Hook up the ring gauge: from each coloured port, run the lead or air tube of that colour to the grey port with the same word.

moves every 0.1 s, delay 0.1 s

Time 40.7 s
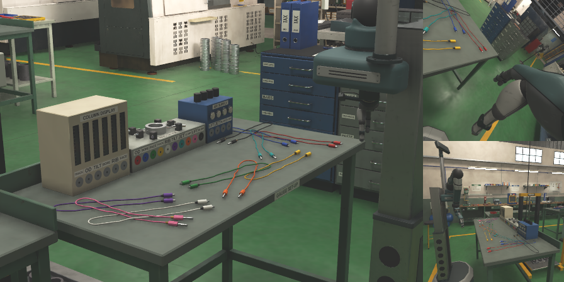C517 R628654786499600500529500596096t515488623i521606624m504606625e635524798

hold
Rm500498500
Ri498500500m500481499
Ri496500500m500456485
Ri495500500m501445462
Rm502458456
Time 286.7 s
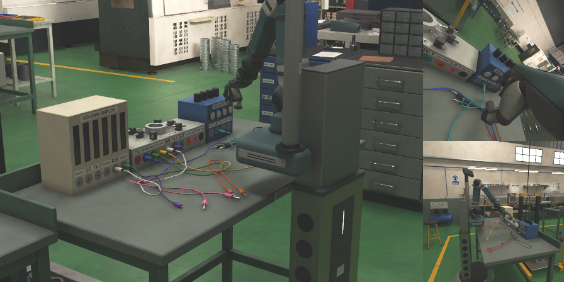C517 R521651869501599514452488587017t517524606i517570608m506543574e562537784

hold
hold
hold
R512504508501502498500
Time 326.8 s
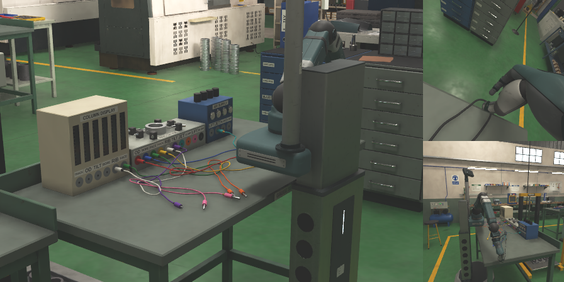C517 R636688926475597494567522571009t515529625i515563625m507544574e599578843

R499500503478491509500
R499501502479491509500
R499501502483492508500
R499500501488494506500
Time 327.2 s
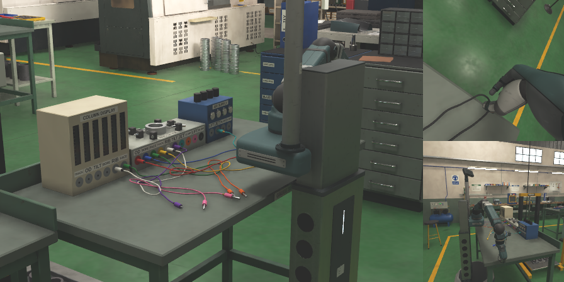C517 R636688926466586461553551568009t515530625i515563625m507544574e602594850

R499499500494497503500
hold
hold
hold
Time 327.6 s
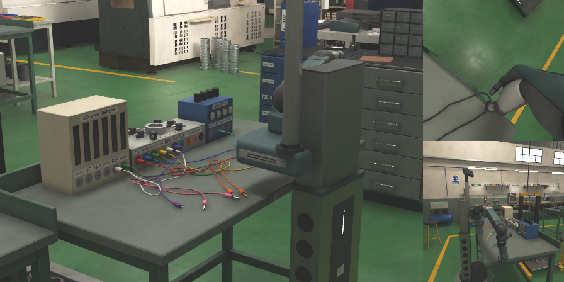C517 R635688926465581453548559565009t515530625i515563625m507544574e603606853

R500504502503500498500
R500507503506500497500
R498508501505500497500
R497508498503501499500
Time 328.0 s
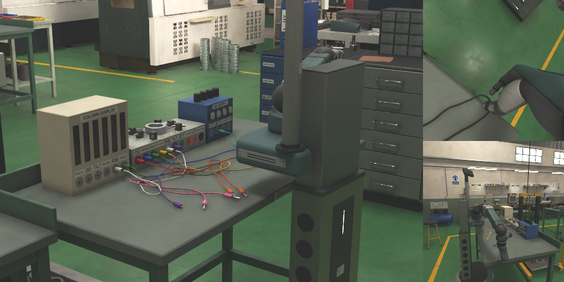C517 R635690927467584457549554568009t515530625i515563625m507544574e602603853

R498507497502501499500
R498506497
R499503498
R499501499500501500500
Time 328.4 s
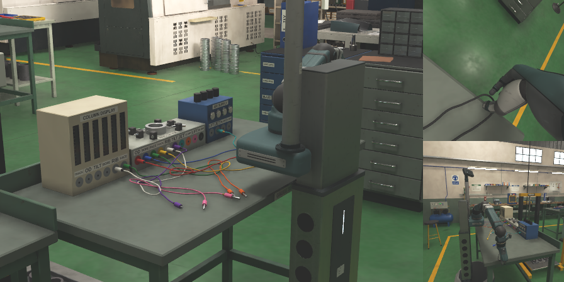C517 R634693926468586459551552569009t515530625i515563625m507544574e602599852

hold
hold
hold
Rt500503500i500498500
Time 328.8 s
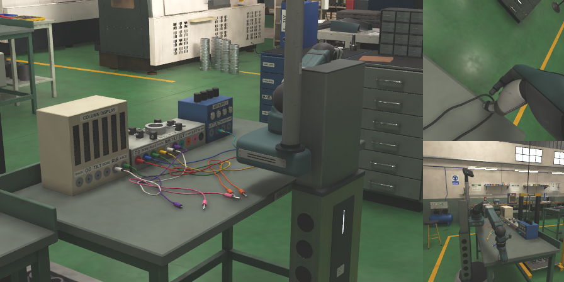C517 R634693926467586460551552569009t515530625i515563625m507544574e602599852

Rt500505500i500495500
Rt500505500
Rt500505500i501495500
Rt500505500i501495500
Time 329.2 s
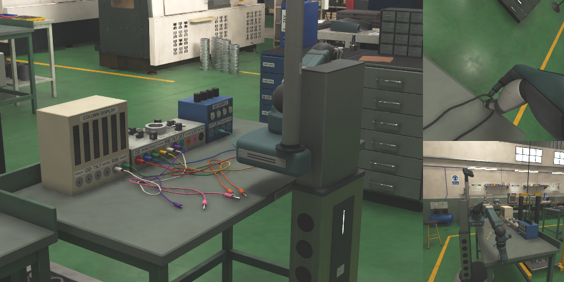C517 R634693926467586460551552569002t515534625i516559625m507544574e602599852

Rt500506500i501495500
Rt500506500i500495500
Rt500501500i500495500
Ri501494499
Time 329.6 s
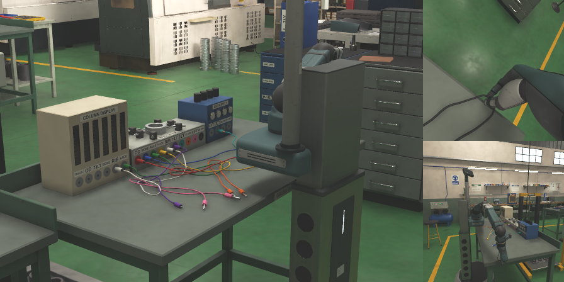C517 R634693926467586460551552569000t515538625i516555626m507544574e602599852

Ri501493498
Rt500506498i501496499
Rt500512496i501492497m500500499
Rt500511497m500500497
hold
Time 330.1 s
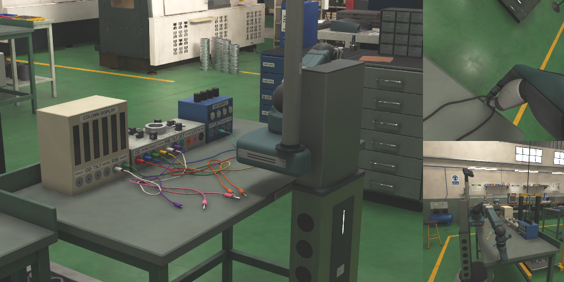C517 R634693926467586460551552569000t515538625i517551625m507544574e602599852

Rm500500497
Rm500500497
hold
hold
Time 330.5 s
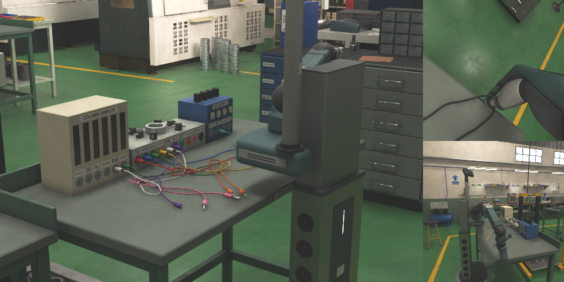C517 R634693926467585460551552569000t515539625i517552626m507544570e602599852

R498493500501499499500
R495481499503499499500
R492471497504499498500t500509497
R490467496504499498500t501510497i502491497m500500499
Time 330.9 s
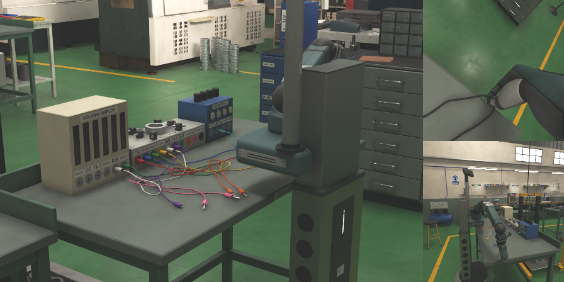C517 R633688925469587462551549570000t515540625i517552626m507544569e601594851

R488465495504499498500t501511496i502490496m500500498
R486463494505499498500t501512496i502489496
R484461492505500498500t501513495i502488495m500500498
R483460490505500498500t501514495i502487495
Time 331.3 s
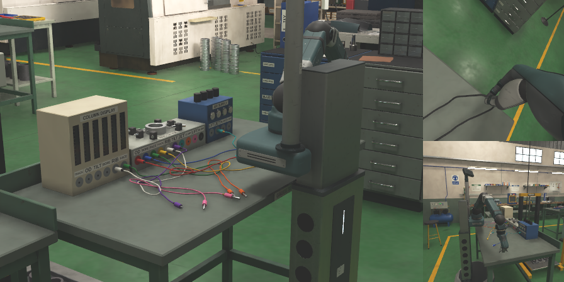C517 R627672923472591468552542574000t516541625i517551625m507544567e596578845

R482460490505499498500t501515495i502486495m500501498
R481459490505499498500t501515494i502485494m500501498
R482459489505500498500t501517493i502484493m500501498
R483460489506500498500m500500498
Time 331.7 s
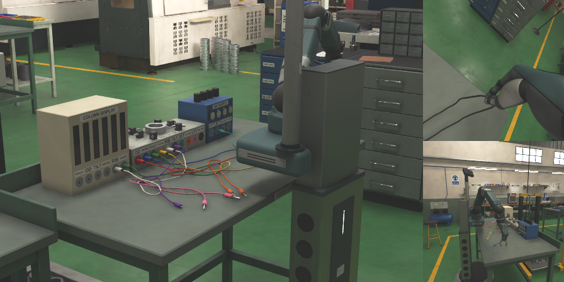C517 R620655919475594475552534578000t517541625i521551626m507545565e589562834

R482460489506500498500
R482461490505500499500t501516494
R482462490504499499500
R482463490504499499500
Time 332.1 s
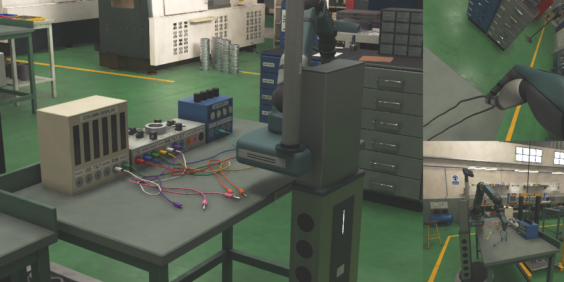C517 R613638915478596484553526581000t515542624i517552626m507545563e582551822

R481464491505499499500
R480466491504499499500
R480468491504499500500
R481470492504499500500
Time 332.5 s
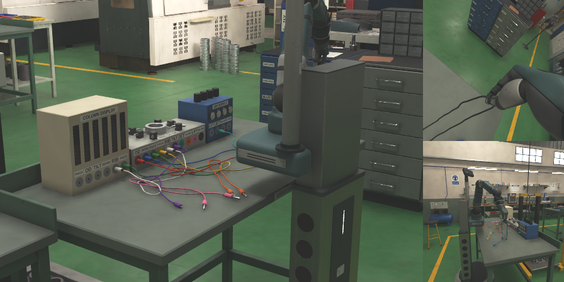C517 R605623911480597490552519583000t515542624i517552626m507545563e576544810

R480471492503498500500
R480471492503498500500
R480472493503498500500
R480473492503498500500
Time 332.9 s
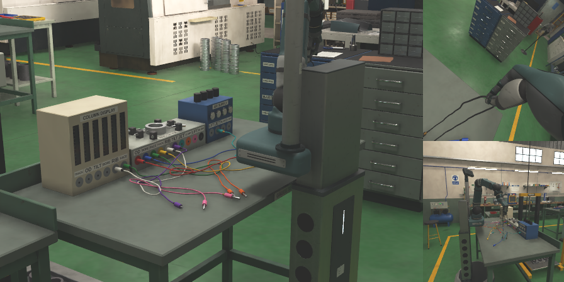C517 R597610907480598495550514585000t515542624i517552626m507545563e571540800

R481474492503498500500
R481473492503498500500
R481473491503498500500
R481473491503498501500
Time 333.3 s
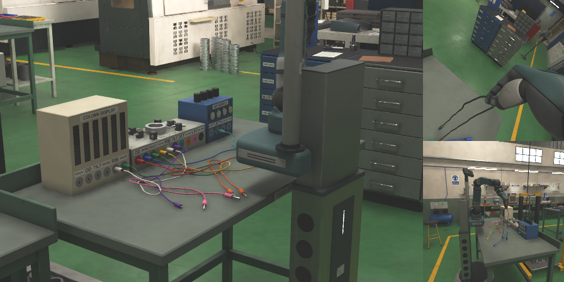C517 R589598904480598500547510588000t515542624i517552626m507545563e568538792

R482474491503498501500
R484476492
R489484494501499501500
R495493498501499500500
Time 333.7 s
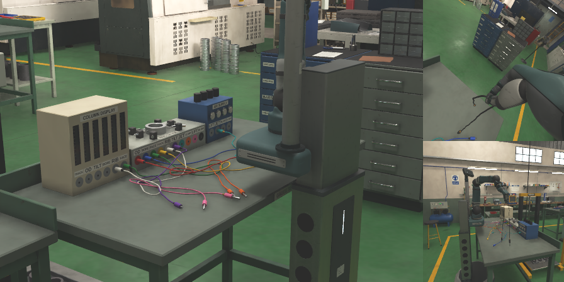C517 R582588900480598503545507589000t515542624i517552626m507545563e566537785

hold
hold
hold
hold
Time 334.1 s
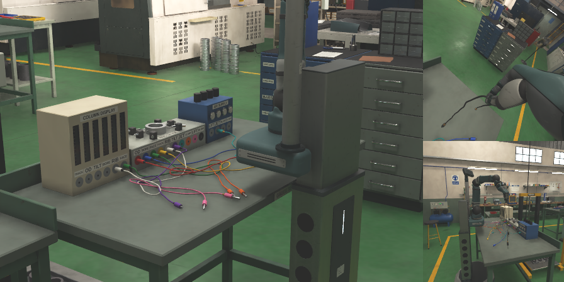C517 R581587900480598503545506589000t515542624i517552626m507545563e565537783

hold
hold
hold
hold
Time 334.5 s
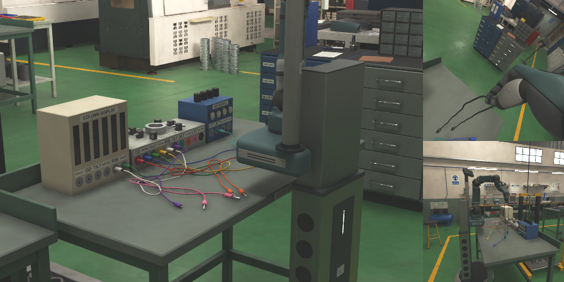C517 R581587900480598503545506589000t515542624i517552626m507545563e565537784

hold
hold
hold
hold
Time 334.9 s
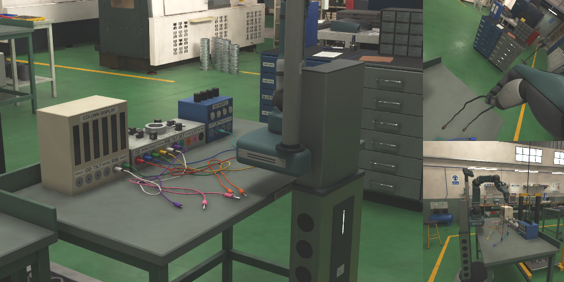C517 R581587900480598503545506589000t515542624i517552626m507545563e565537784

hold
hold
hold
hold
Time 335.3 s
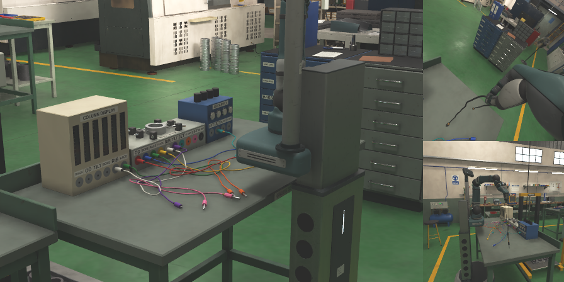C517 R581587900480598503545506589000t515542624i517552626m507545563e565537784

hold
hold
hold
hold
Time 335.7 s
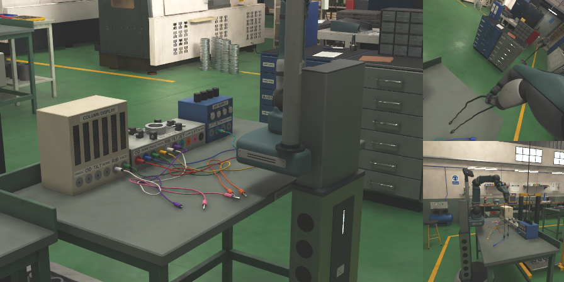C517 R581587900480598503545506589000t515542624i517552626m507545563e565537784

hold
hold
hold
hold
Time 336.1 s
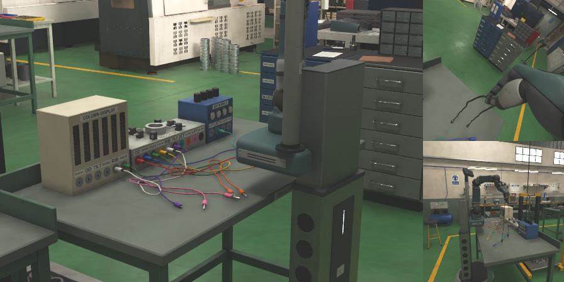C517 R581587900480598503545506589000t515542624i517552626m507545563e565537784

hold
hold
hold
hold
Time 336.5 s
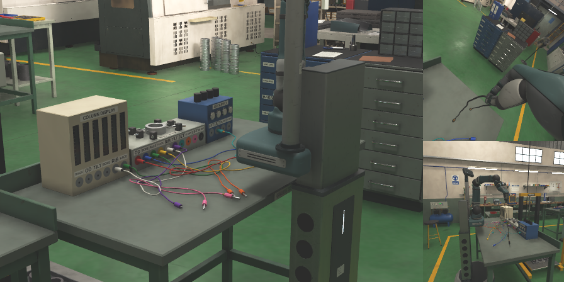C517 R581587900480598503545506589000t515542624i517552626m507545563e565537784

hold
hold
hold
hold
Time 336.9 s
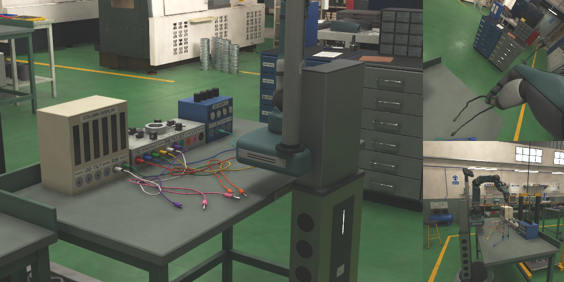C517 R581587900480598503545506589000t515542624i517552626m507545563e565537784

hold
hold
hold
hold
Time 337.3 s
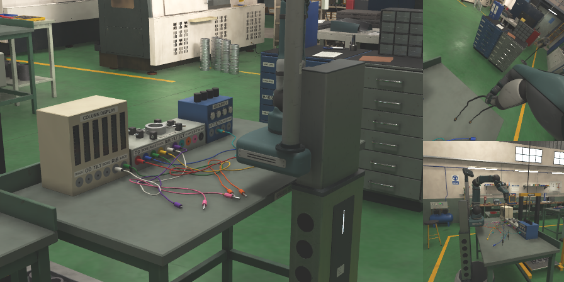C517 R581587900480598503545506589000t515542624i517552626m507545563e565537784

hold
hold
hold
hold
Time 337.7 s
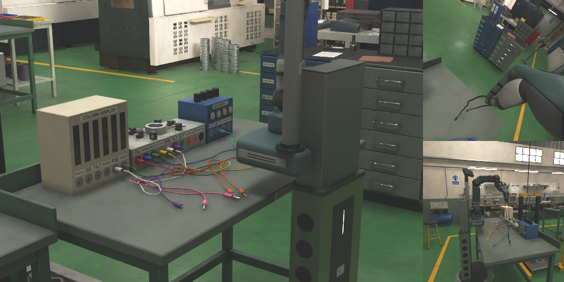C517 R581587900480598503545506589000t515542624i517552626m507545563e565537784

hold
hold
hold
hold
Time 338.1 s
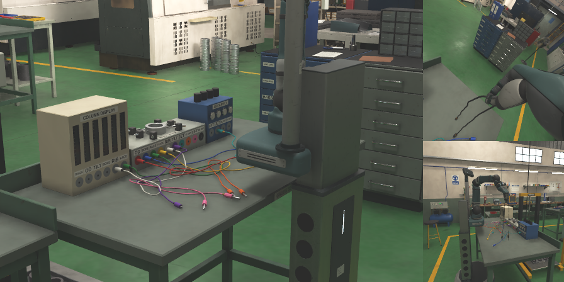C517 R581587900480598503545506589000t515542624i517552626m507545563e565537784

hold
hold
hold
hold
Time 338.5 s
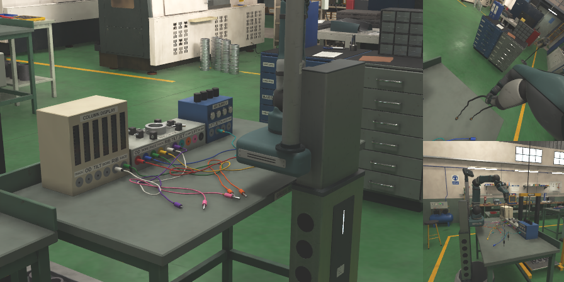C517 R581587900480598503545506589000t515542624i517552626m507545563e565537784

hold
hold
hold
hold
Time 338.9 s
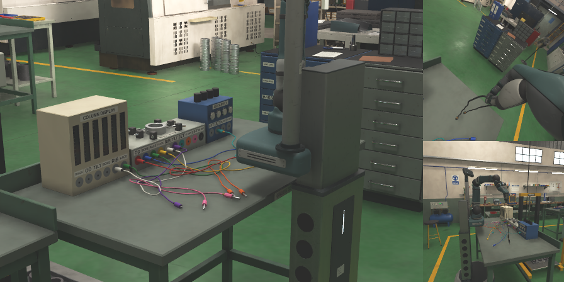C517 R581587900480598503545506589000t515542624i517552626m507545563e565537784

hold
hold
hold
hold
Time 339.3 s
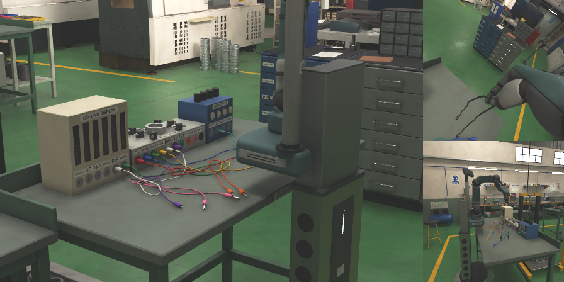C517 R581587900480598503545506589000t515542624i517552626m507545563e565537784

hold
hold
hold
hold
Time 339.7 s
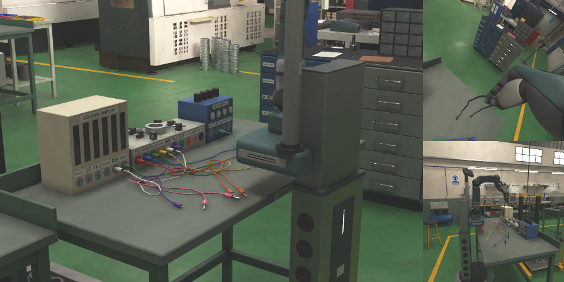C517 R581587900480598503545506589000t515542624i517552626m507545563e565537784

hold
hold
hold
hold
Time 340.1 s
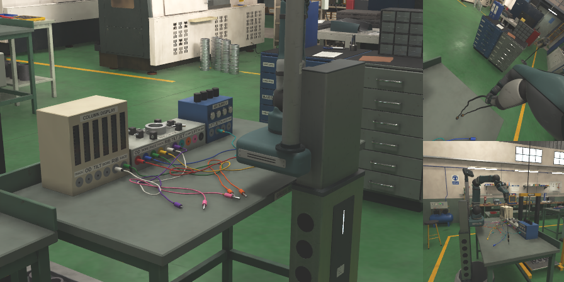C517 R581587900480598503545506589000t515542624i517552626m507545563e565537784

R495501510499505505500
R490502519498511510500
R486504526498514512500
R484504527498515512500
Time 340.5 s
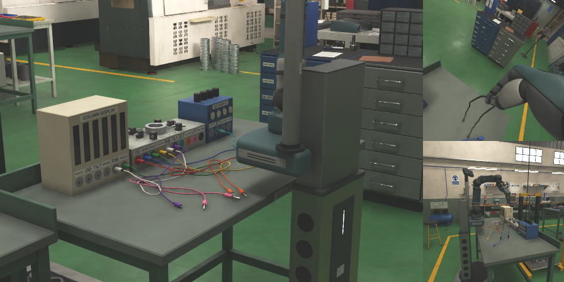C517 R578588905471596504553513584000t515542624i517552626m507545563e566538788

R483504527497515512500
R482504527497515512500
R481504527497516512500
R479503525496516511500
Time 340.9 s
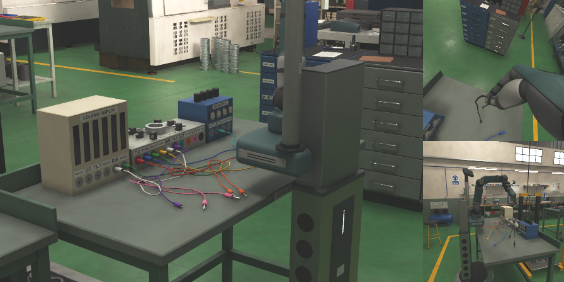C517 R570589917456589508567527569000t515542624i517552626m507545563e567540800

R479504524496515511500
R478504524496515510500
R478505524496516510500
R480507521497516509500
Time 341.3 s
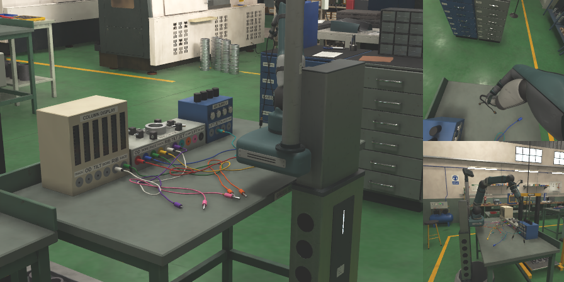C517 R561591928445582514576542550000t515542624i517552626m507545563e566544813

R491515512498513506500
R503523503499509504500
R513526496500506502500
R518526492501503500500
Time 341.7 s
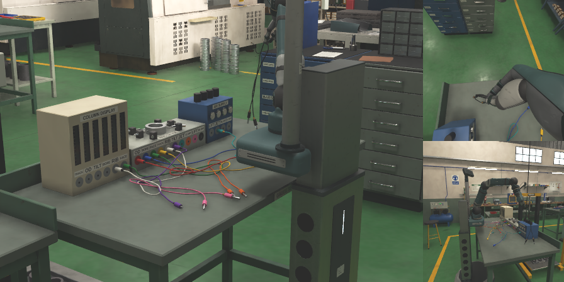C517 R559598933441578522579550535000t515542624i517552626m507545563e565547819

R520526490502502499500
R521527489502502499500
R522528489502502499500
R524529489502501498500
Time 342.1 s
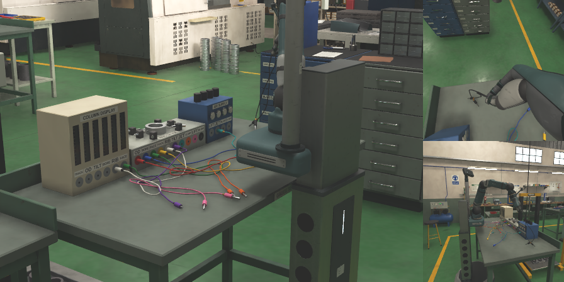C517 R567610929443578526581548533000t515542624i517552626m507545563e567545815

R527530489502500497500
R530532488503499496500
R531533488503498495500
R531533488503498495500
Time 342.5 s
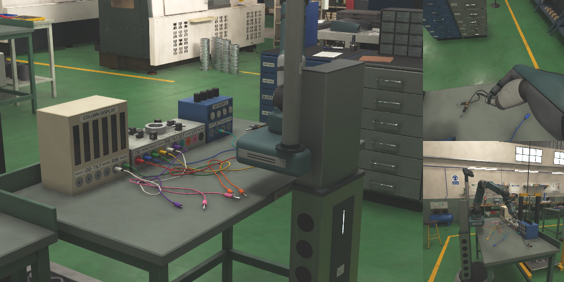C517 R578624924446579529583543536000t515542624i517552626m507545563e569544812

R531534487503498495500
R531534486503498494500
R530534485503498494500
R529533485503498494500
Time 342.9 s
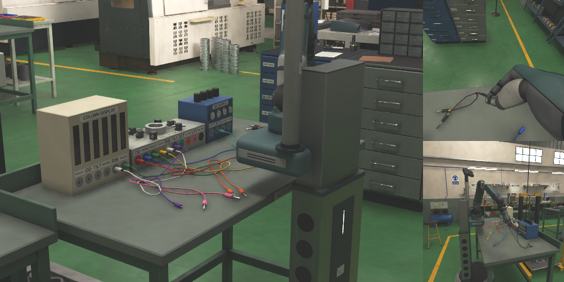C517 R591638918452582530585535540000t515542624i517552626m507545563e573544812

R529534484502498494500
R529534483502498493500
R528533483502498493500
R528532483502498493500
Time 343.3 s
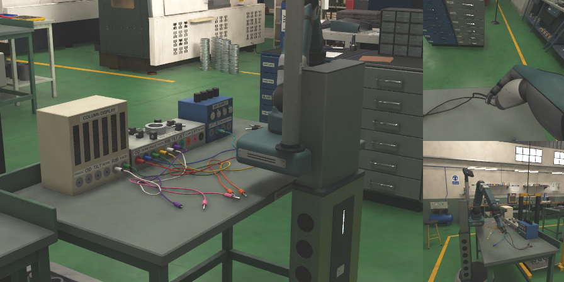C517 R603653912459585532586525544000t515542624i517552626m507545563e577546815

R528531483502498492500
R528528484502498492500
R528525486502497491500
R528524487501497491500
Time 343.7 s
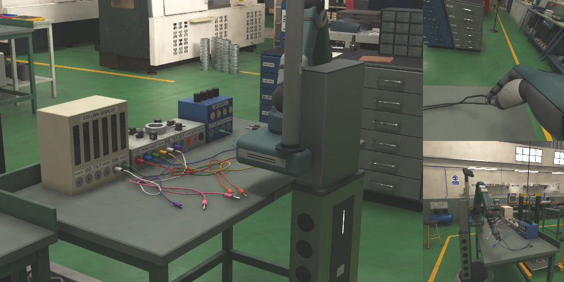C517 R615666905467588533587514548000t515542624i517552626m507545563e583549819

R528523486501497491500
R528522485501497491500
R527522485501497490500
R526522485500497490500
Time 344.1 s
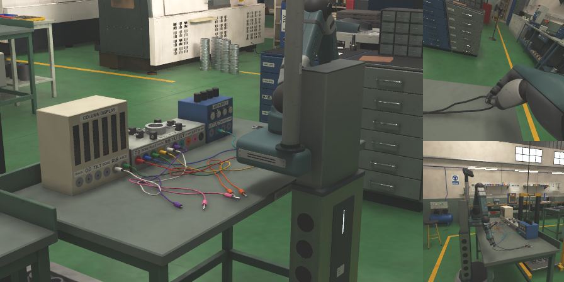C517 R627676899478592533586501552000t515542624i517552626m507545563e590554823

R524523485500498491500
R520523487500499493500
R512522492500499495500
R505519497
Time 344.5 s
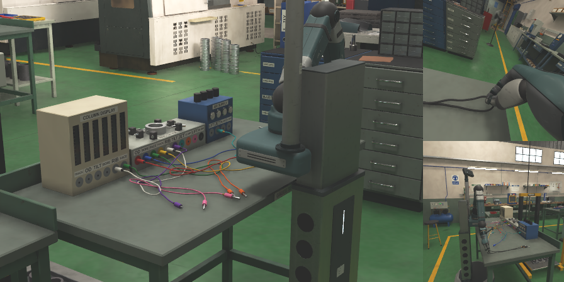C517 R636686894488594533583491554000t515542624i517552626m507545563e597560827

R501511499
hold
R500500499
hold
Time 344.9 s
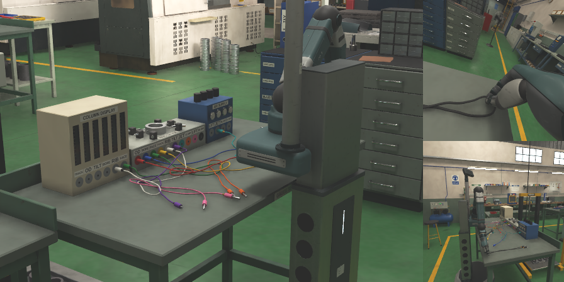C517 R637690893490594533583490555000t515542624i517552626m507545563e600564829

hold
R501499500t502509496i502490496m500500502
R502498500t501497499i500503499m500499507
R502498500t500488500i498511500m500499509
R501498500t501487501i498513500m500500506
R500498500t500489501i498511500m500500502
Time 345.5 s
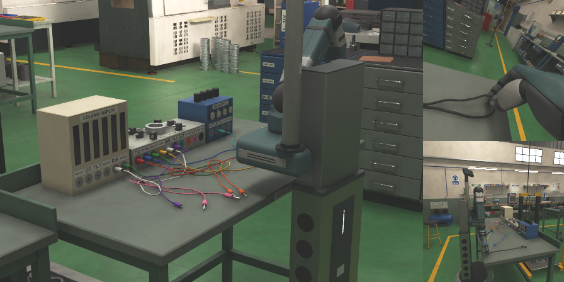C517 R637690893490594532583490555000t515538624i517555625m507544569e600563829

R500496500t500495500i499505500m500500502
R500486500t500499500i500501500
R500475500
R499471499m499500501
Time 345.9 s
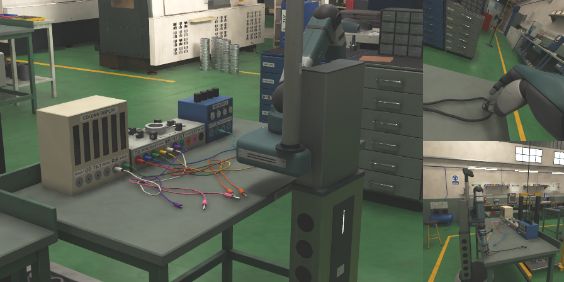C517 R637687894490594533583490555011t515529624i515565625m507544573e599561827

R500473500
R500483501
R500494500
hold
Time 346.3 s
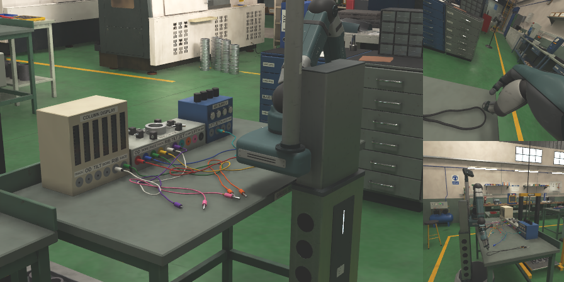C517 R637676893490594533583490555010t515529624i515565625m506544574e595555821

hold
R490500510501498501500
R479499521503497502500
R470499529504495502500
